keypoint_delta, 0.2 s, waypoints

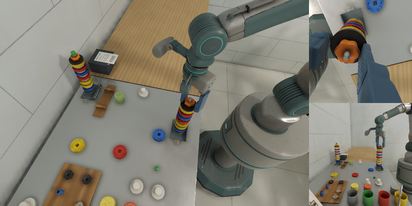R 129 475 339, 0 100 0, -69 0 72, 47. Camera 714, 3 83 55, 100 -4 0

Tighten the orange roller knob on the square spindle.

R495500492516501526483501473
